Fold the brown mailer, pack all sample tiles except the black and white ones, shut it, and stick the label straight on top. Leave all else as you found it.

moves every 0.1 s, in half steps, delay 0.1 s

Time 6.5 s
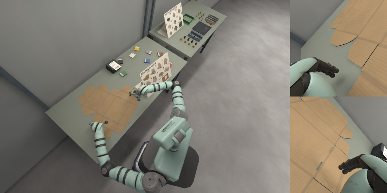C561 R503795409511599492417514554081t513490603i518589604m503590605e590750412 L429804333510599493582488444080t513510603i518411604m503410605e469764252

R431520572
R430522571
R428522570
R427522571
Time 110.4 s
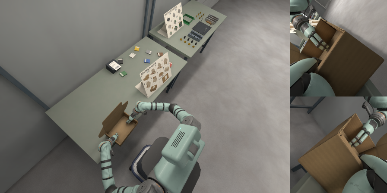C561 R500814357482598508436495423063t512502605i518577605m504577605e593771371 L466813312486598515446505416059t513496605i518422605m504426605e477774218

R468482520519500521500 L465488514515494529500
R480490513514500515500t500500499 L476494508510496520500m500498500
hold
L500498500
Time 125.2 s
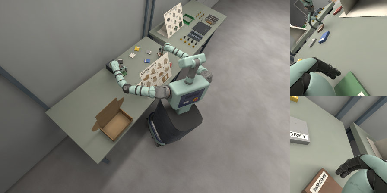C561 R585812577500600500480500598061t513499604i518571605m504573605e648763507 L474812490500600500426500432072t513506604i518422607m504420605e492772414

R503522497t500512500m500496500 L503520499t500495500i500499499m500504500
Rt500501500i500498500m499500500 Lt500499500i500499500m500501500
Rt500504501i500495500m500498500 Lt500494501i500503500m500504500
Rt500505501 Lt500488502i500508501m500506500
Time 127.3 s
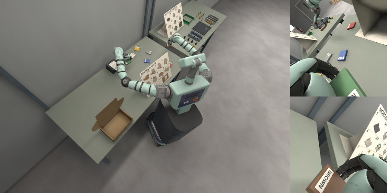C561 R605782585500600500490500599050t513505605i518567605m504568605e664751513 L485768499500600500426500432065t513501605i518423606m504422605e489750421

L507424526500498500500
L508460512
hold
L501496496502500501500
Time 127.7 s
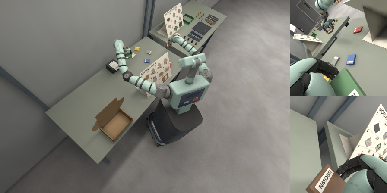C561 R605782585500600500490500599050t513505605i518567605m504568605e664751513 L486758503500600499427500432065t513500605i518423606m504422605e491744427

hold
hold
R503490497 L503492497
R504474495e486490492 L504476495e509480506
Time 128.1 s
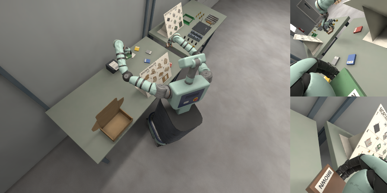C561 R605782585500600500490500599050t513505605i518567605m504568605e664750513 L486758503500600500427500432065t513500605i518423606m504422605e491744427

R504456495e479476483 L504458495502500501500e514458503
R503446493502500501500e474464479 L505446493e517444507
R503446493e470460479 L505444493e520444510
R503452497e470458479 L503450497e521446513
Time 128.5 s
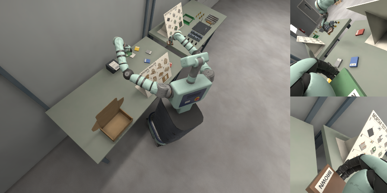C561 R605771584499600501490499599050t513505605i518567605m504568605e660743509 L486747502500600501427501432065t513501605i518423606m504422605e493732426

R503462499e471458480 L502460501e521452513
R501464498e473456481 L502464501e521456513
R501464496e473454481 L504464500e521456513
R503462497500500500500e470450479 L503460497e523452513
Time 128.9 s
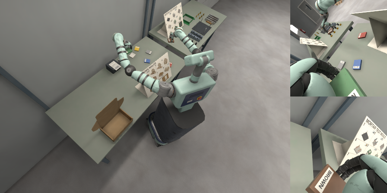C561 R605763585500600501489499599050t513505605i518567605m504568605e656734505 L486739502500600500427501432065t513501605i518423606m504422605e497722428

R503468497t499514500i499490499e466450478 L503466497e524454516
R502482494e467460480 L503480499e522466515
R501496496e477482488 L503494499e514486514
R503502497e486498499
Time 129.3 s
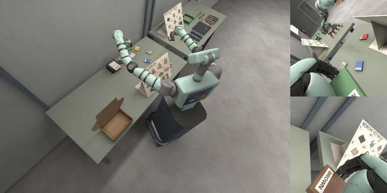C561 R605759584500600500489500599051t512504605i518567605m504568605e650726501 L486735502500600501427500432065t513501605i518423606m504422605e500715429

R503498499500500500500e493500501
Rt502515499i500491499 L504492500500500500500
hold
R505492493 B499501501
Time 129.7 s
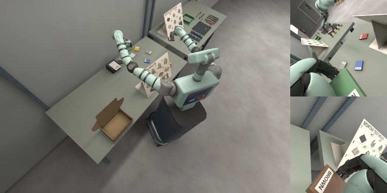C561 R605759585500600500489500599050t512504605i518567605m504568605e650727501 L486735503500600500427500432065t513500605i518423606m504422605e500716429

B497505506
B493512513
B488520521
R495490487501500498500 Lt501487500i499508500 B484527529
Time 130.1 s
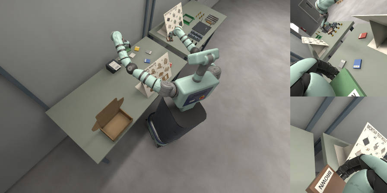C561 R595760581499600500485500599050t512504605i518567605m504568605e643728497 L479735494500600500430500429065t513500605i518423606m504422605e495716419

L493496486 B480533536
B477538542
B473543548
B470548553
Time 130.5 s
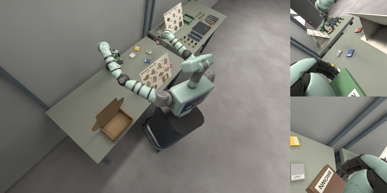C561 R559760559500600500473500596050t512504605i518567605m504568605e618727483 L455735458500600500439500421065t513501604i517423606m503423605e482716387

B467551557
B465554561
B464556563
B463557564
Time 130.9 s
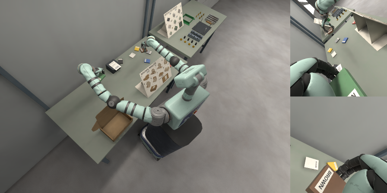C561 R514759520500600500455500590050t512504605i518567605m504568605e586727457 L430735401500600500455500411065t513501604i517423606m503423605e470716337

B462558564
B463557564
B464555562
B466553559
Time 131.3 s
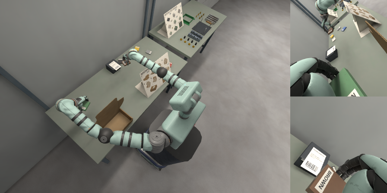C561 R474759470500600500439500579050t512504605i518567605m504568605e557727423 L416735337500600501474501404065t513501604i517423606m503423605e467716283

B468551556
Lt499486501 B471546552
R507496500 B474541546
B477536540
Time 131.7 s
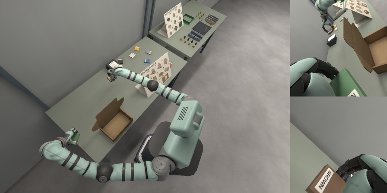C561 R450759424500600500427500568050t512504605i518567605m504568605e539727391 L414735284500600501490501401065t513501605i517423606m503423605e473716239

B481531533
B485524526
B490517519
B494510511
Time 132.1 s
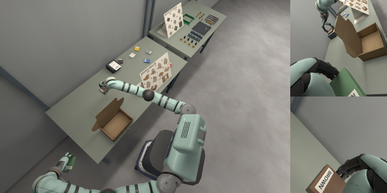C561 R441759399500600500421500562050t512504605i518567605m504568605e532727373 L417735256500600501498501400065t513501605i517423606m503423605e479716216

hold
hold
hold
hold
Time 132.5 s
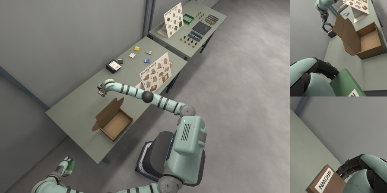C561 R440760398500600500421500561050t512504605i518567605m504568605e532727372 L417735255500600500499500400065t513501605i517423606m503423605e480716214

L506496493500500500500
hold
hold
hold
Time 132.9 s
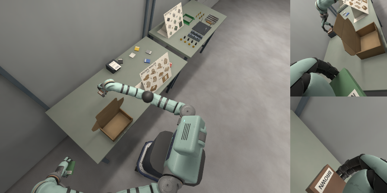C561 R440759397500600500421500561050t512504605i518567605m504568605e532727372 L417735254500600500499500400065t513501605i517423606m503423605e480716214

R540470510 L516478476500488500500
R575444515 L529460448500476500500
R597444511 L536454434500472500500
R607456502 L536460434500474500500
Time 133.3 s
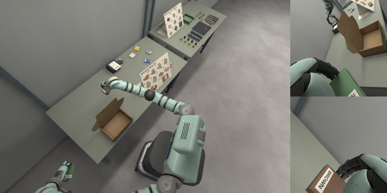C561 R453751399499600500421499561050t512504605i518567605m504568605e541737382 L421729245500600500513500401065t513501605i517423606m503423605e484717201

R605468494 L522476459500484500500
R602476487 L508490488
R599484479499502496500e543540521
R598486471e543532521
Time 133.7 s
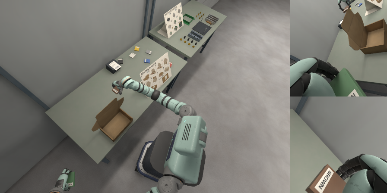C561 R475746396499600501421499561050t512504604i518567605m504568605e552748389 L423727240500600500520500402065t513501605i517423606m503423605e486716196

R596488459e554508539
R592494450499500498500e569472565
R585504438e571444570
R575516429e557434557
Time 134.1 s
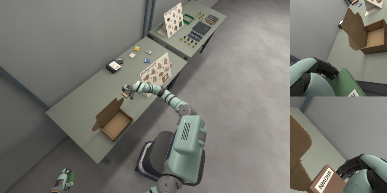C561 R495746385498600502421498561050t513504604i518567605m504568605e567745401 L423727240500600500520500402065t513501605i517423606m503423605e486716196

R559530420e527452530
R537540416e500470511
R513550419497502497500e473486492
R493560423e458514476
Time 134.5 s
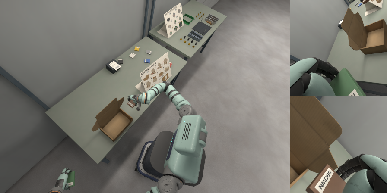C561 R503755367500600501422499562050t512504605i518567605m504568605e569737404 L423727240500600500520500402065t513501605i517423606m503423605e486716196

R473566433e453546458
R456568444
R446570457
R442572467
